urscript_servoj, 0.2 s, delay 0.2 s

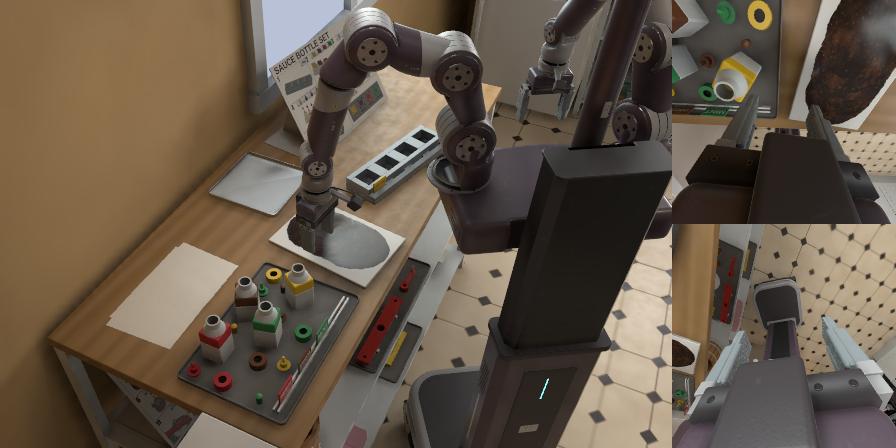R joints -18 12 13 127 0 29 18, 335 -100 262, 0 0 -100, 0 -100 0, 94. L joints 87 16 43 107 3 14 -39, 79 485 147, 1 -1 -100, 77 -64 1, 64. Torso joints 878. Base. Camera -969 575 1165, 73 -9 -68, -12 -99 0
servoj([-0.3095, 0.2008, 0.2279, 2.2171, 0.0016, 0.4974, 0.3081]) # right
rq_move(0) # right
servoj([1.5151, 0.2835, 0.7501, 1.8652, 0.0470, 0.2484, -0.6803]) # left
rq_move(82) # left
set_torso([0.878])
set_base([0.000, 0.000, 0.0000])

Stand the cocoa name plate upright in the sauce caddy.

servoj([-0.3098, 0.1988, 0.2269, 2.2178, -0.0009, 0.4993, 0.3105]) # right
servoj([1.8382, 0.3908, 0.6806, 1.7193, -0.0100, 0.3558, -0.8959]) # left
set_torso([0.877])
set_base([0.000, 0.000, -0.0005])
